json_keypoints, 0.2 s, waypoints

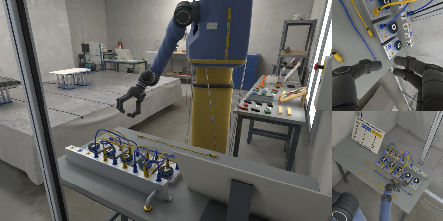R 547 -524 169, 52 -40 -75, 46 -61 65, 24, tips 0 -24 158, 15 22 160, -15 23 160. Base. Camera 1641 -108 605, -93 -15 -34, -16 99 0
{"arm": {"points": [484.3, -476.5, 259.2, 536.9, -511.0, 154.6, 557.4, -537.9, 183.2], "thumb": [0.0, -24.1, 158.4], "index": [15.2, 22.3, 160.0], "middle": [-15.2, 22.9, 159.7]}, "base": [0.0, 0.0, 0.000]}

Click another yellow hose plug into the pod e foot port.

{"arm": {"points": [479.6, -459.0, 265.6, 519.7, -488.7, 154.2, 544.7, -515.3, 179.1], "thumb": [0.0, -24.0, 158.4], "index": [15.2, 22.3, 160.1], "middle": [-15.2, 23.0, 159.6]}, "base": [0.0, -0.1, 0.000]}
